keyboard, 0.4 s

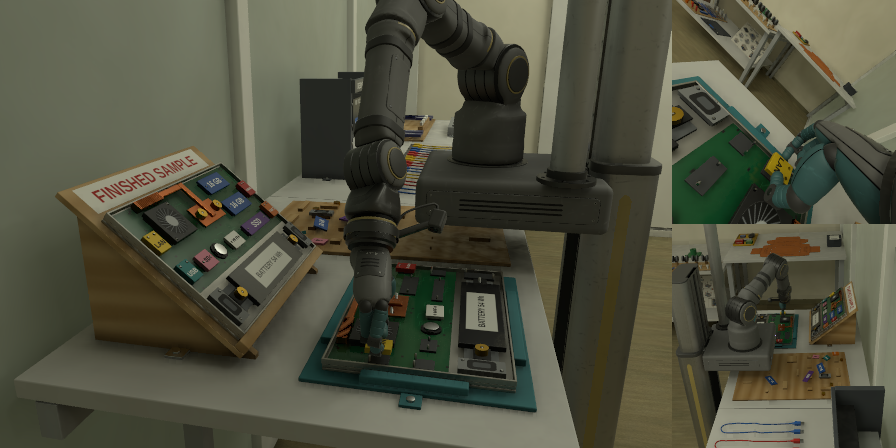R 48 330 577, 6 100 -1, -22 1 -98, 11, tips 14 22 91, 15 54 92, 6 38 53. Base. Camera 1124, 0 30 95, 100 1 0

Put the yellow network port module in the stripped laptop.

> a1 f7 s1 i1 e1 x11
